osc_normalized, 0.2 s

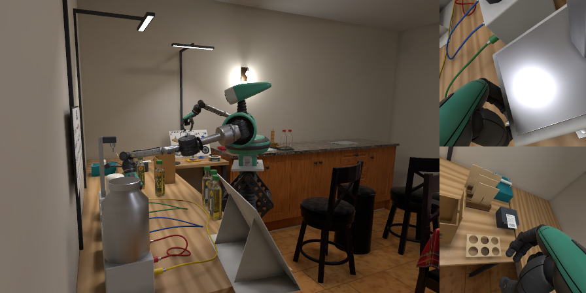R 439 -392 352, 0 1 -100, 100 -4 0, 31, tips 15 24 124, 24 70 125, 6 70 125, -10 40 66, -21 39 60. L 562 417 58, 13 -22 -97, 65 -72 25, 9, tips 10 -37 123, 23 -61 126, 5 -62 127, -10 -43 56, -22 -42 51. Base. Camera -47 1788 547, 11 -98 -15, -99 -11 1

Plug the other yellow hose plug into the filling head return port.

[0.005, 0.002, -0.001, 0.000, 0.000, 0.000, 0.35, 0.000, 0.000, 0.000, 0.000, 0.000, 0.000, 0.000, 0.000, 0.000, 0.000, 0.000, 0.000, 0.000, 0.000, 0.000, 0.001, 0.012, 0.013, 0.003, -0.006, -0.014, 1.00, 0.000, 0.000, 0.000, 0.000, 0.000, 0.000, 0.000, 0.000, 0.000, 0.000, 0.000, 0.000, 0.000, 0.000, 0.000, 0.000, 0.000, 0.000]
